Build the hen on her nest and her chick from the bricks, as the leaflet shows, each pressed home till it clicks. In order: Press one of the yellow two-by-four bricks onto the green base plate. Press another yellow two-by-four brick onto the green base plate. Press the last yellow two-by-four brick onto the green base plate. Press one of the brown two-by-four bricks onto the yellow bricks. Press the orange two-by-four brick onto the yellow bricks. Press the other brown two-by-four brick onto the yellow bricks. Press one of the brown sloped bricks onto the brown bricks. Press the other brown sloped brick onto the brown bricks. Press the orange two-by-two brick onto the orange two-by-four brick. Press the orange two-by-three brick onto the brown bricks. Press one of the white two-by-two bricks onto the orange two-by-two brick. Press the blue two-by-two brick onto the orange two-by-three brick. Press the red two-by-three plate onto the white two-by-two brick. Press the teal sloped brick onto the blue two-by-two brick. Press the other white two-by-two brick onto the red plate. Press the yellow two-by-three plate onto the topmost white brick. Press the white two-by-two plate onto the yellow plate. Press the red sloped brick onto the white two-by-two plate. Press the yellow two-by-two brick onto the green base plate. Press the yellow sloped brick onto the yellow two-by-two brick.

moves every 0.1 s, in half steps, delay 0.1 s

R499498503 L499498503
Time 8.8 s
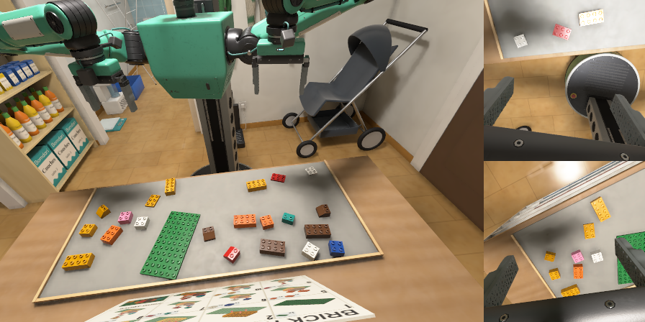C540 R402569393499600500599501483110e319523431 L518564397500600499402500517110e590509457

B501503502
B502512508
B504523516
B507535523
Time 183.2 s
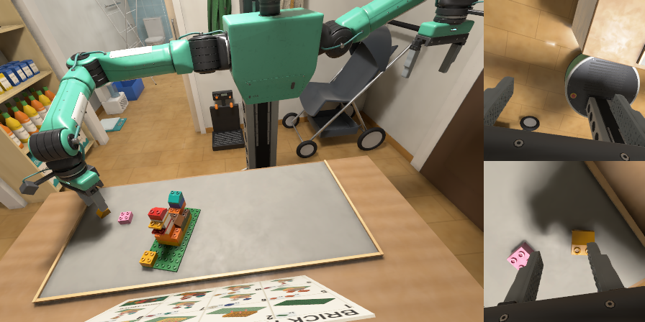C540 R381627355499600498410500544050e362555445 L626564413500600500402500483110e672509495

R479516523503528498500
R489510512502514499500
hold
hold
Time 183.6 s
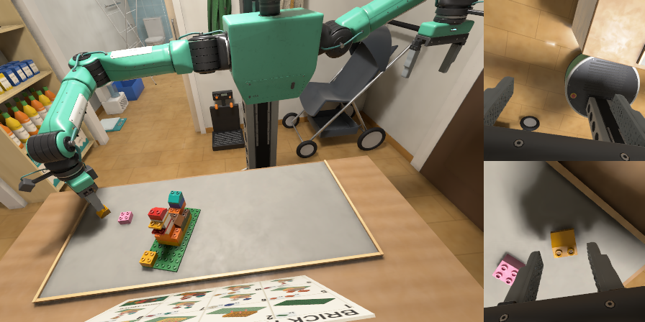C540 R376630358500600500419500559050e361556448 L626564413500600500402500483110e672509495

hold
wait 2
R504498502
hold
hold
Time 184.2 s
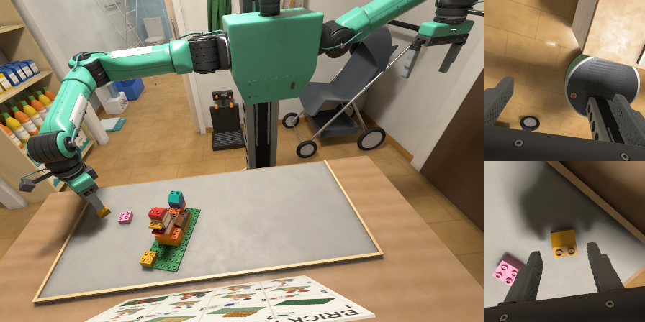C540 R377630358500600500419500558050e361556448 L626564413501600500402500483110e672509495

hold
R502510503500502500500
R503522505
R502532503500502500500
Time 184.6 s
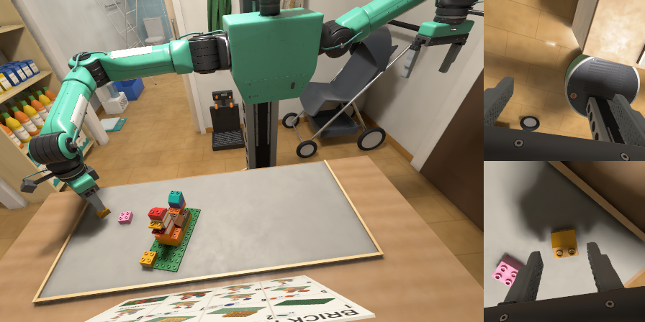C540 R377630359500600500419500559050e361556448 L626564413500600500402500483110e672509495

R501534502
R501528502
R501516502500500500468
hold
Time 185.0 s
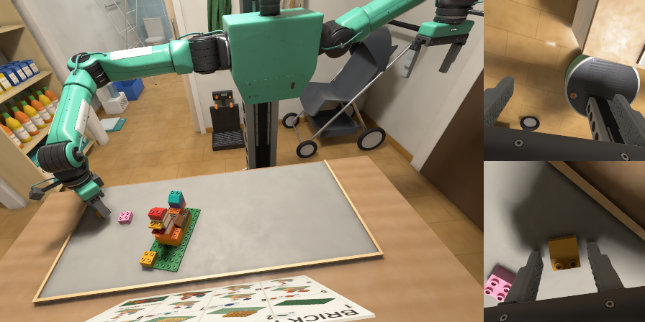C540 R377638359500600500419500559050e362556446 L626564413500600500402500483110e672509495

hold
hold
R501494502
R501476502500498500500
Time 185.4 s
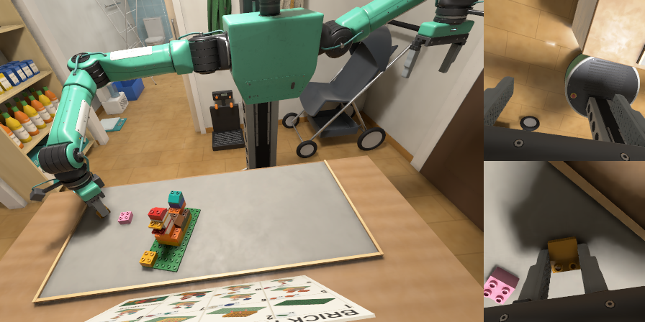C540 R377638359500600500419500559030e362556446 L626564413500600500402500483110e672509495

R504458500500492500500
R515458493500472500500
R527468483498450501500
R535478473498432501500
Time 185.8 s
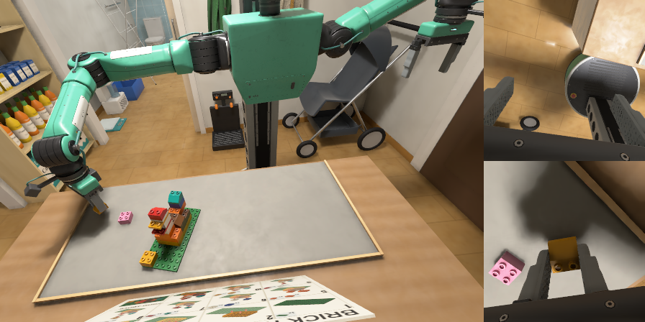C540 R379632358500600500412500547030e362556447 L626564414501600500402500483110e672509495

R538484471501426502500
R540486470500424500500e511486458
R538488471498422501500e512482459 Le499494498
R538488474498422501500
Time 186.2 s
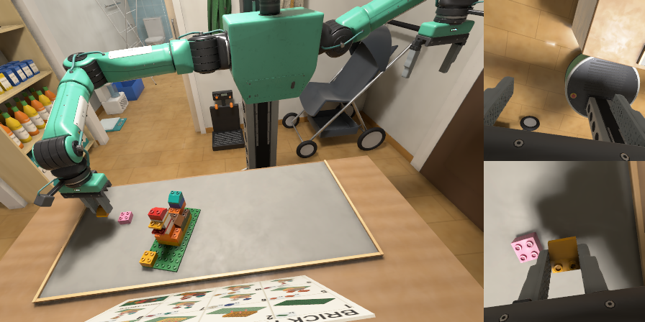C540 R387628351500600500400500495030e363554439 L626564413501600500402500483110e672509495

R540488473498422501500
R540490473500422500500
R541492472500422500500
R540492473500424500500
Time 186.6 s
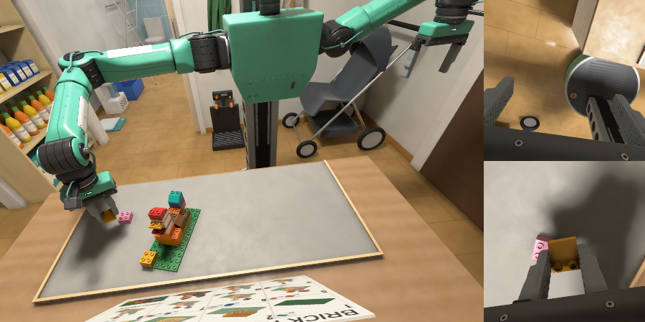C540 R395627345500600500419500441030e366552431 L626564413500600500402500483110e672509495

R540492473498424501500e519486459
R538492471498422501500
R538490471498422501500
R540494473500422500500
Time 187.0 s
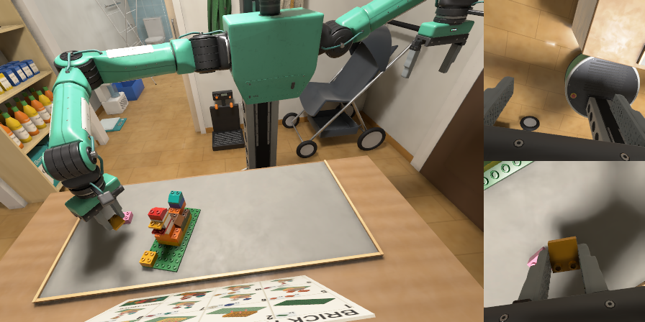C540 R403626338500600500464500407030e370549423 L626564413500600500402500483110e672509495

R540494473500422500500
R538494471500422500500
R538494471498422501500e527488457
R538496471498422501500
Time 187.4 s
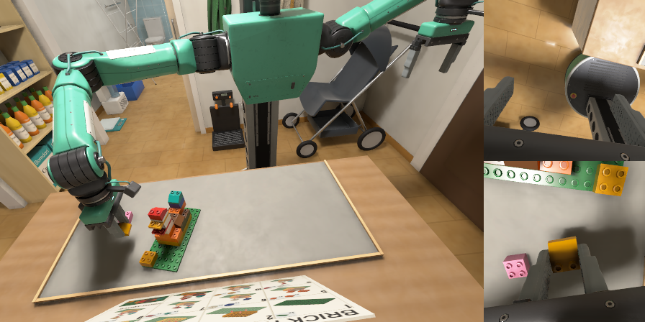C540 R412625332500600501521501402030e374548415 L626564413501600500402500483110e672509495

R540496473498422501500
R540498473500422500500
R540498473500424500500
R538500474498426501500
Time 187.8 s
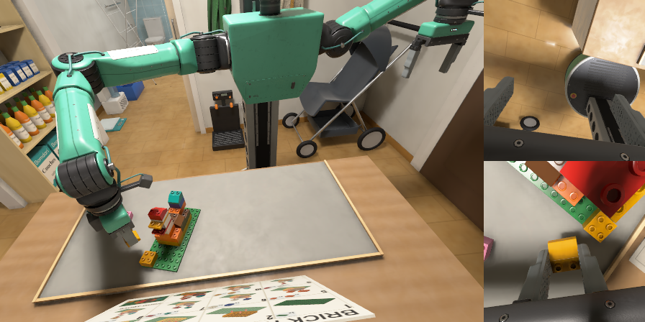C540 R420625325500600500571500429030e380547407 L626564413500600500402500483110e672509495

R534502476498430501500e530496465
R529502479498440501500
R524504482498450501500
R519512488500464500500
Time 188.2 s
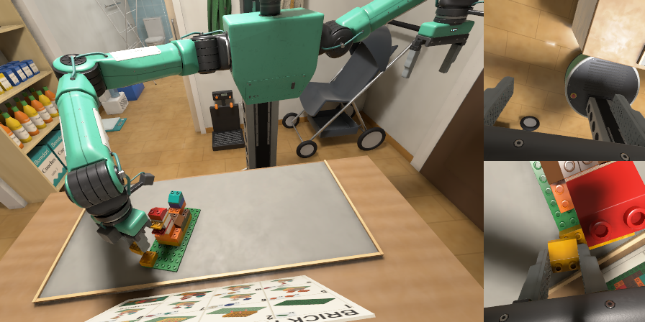C540 R427625320500600500595500470030e385547401 L626564413500600500402500483110e672509495

R510514494500478500500
R505510497499490498500
hold
R499498503500500500500
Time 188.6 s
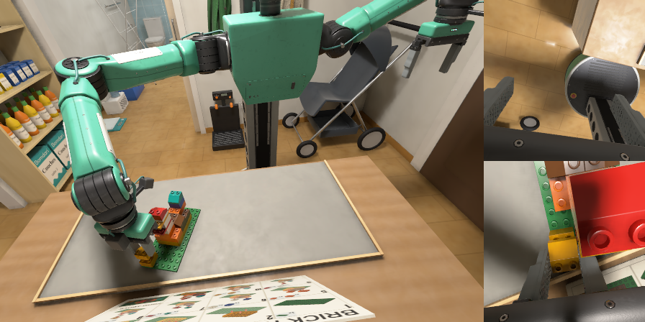C540 R429628318500600500599500484030e388548398 L626564413500600500402500483110e672509495

hold
R499500503
R499508503
R500516504
R500516504
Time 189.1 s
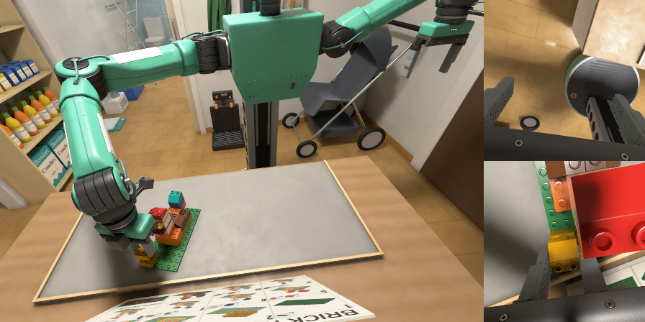C540 R429629318500600500599500484030e388548398 L626564413500600500402500483110e672509495

R501510502
R499504498
R497502495
R497502499
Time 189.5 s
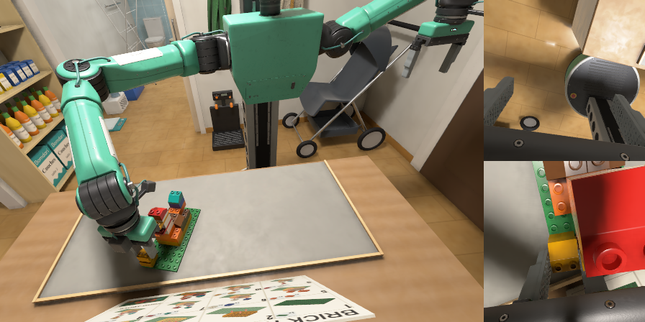C540 R429631318500600500599500484030e388549397 L626564414500600499402500483110e672509495

R499502506
R498502504
R497504499
R497514499
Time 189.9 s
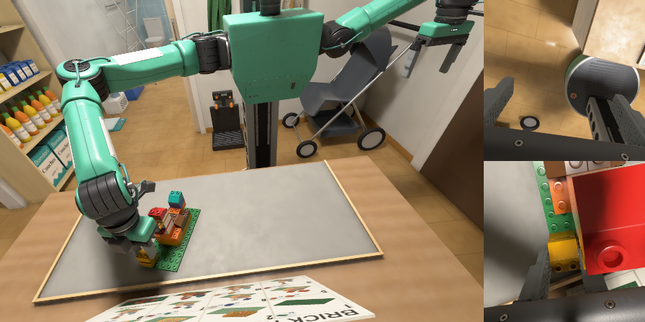C540 R429631318500600500599500484030e388549397 L626564413500600500402500483110e672509495

R501522502
R500522504
hold
hold
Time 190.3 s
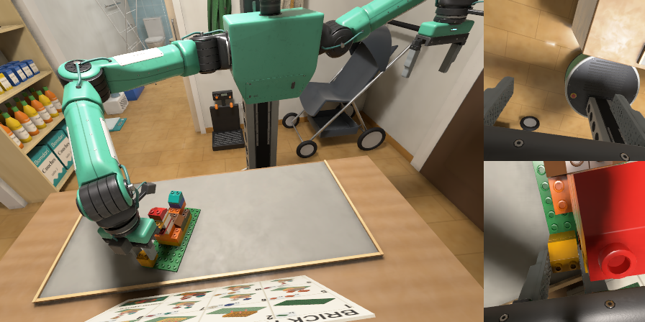C540 R428632318499600500599501484030e388550397 L626564414500600499402500483110e672509495

R499522503
R499526503
hold
hold
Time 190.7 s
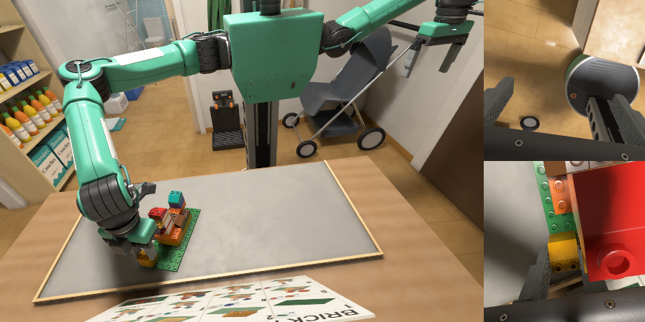C540 R428632318499600500599501484030e389550397 L626564414500600499402500483110e672509495

hold
R500512504
R502502503501500497512
R502500503
hold
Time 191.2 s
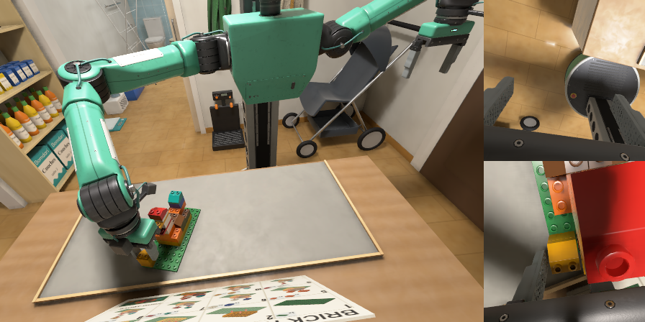C540 R429633318499600500599501484039e388550397 L626565413500600500402500483110e672509495

hold
R499492503
R498476501
R498454501e499476503
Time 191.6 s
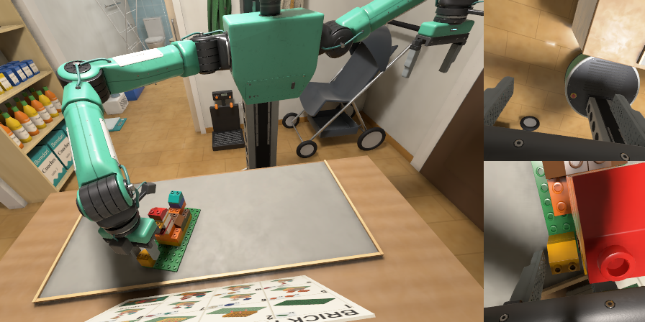C540 R429632318500600500599500484042e388550397 L626564414500600499402500483110e672509495

R499430503e497468507
R501412509
R499398522
R496390535500500500538
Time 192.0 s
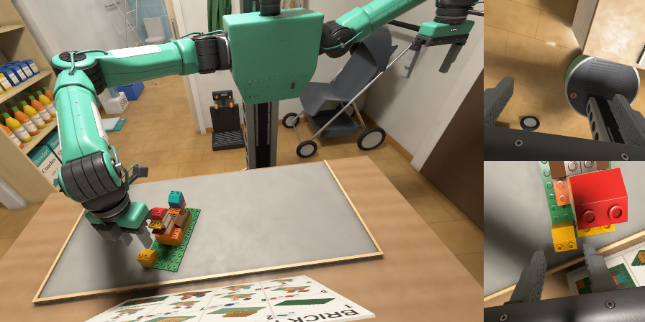C540 R429617319500600500599500484042e387544399 L626564413500600500402500483110e672509495

R495392555
R493402571
R491414586
R489424595e460494563
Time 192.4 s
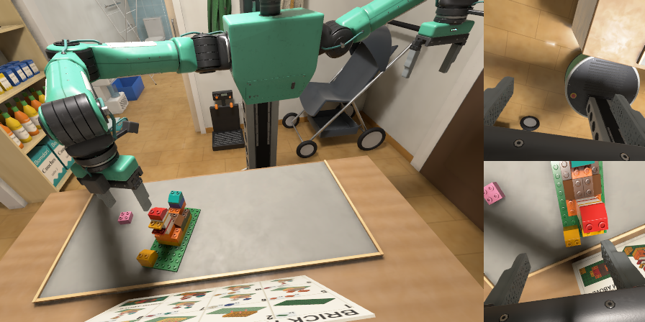C540 R428597329500600499599499484080e380540409 L626564413500600500402500483110e672509495

R490434601e462498564
R490444604
R491460598
R491474586
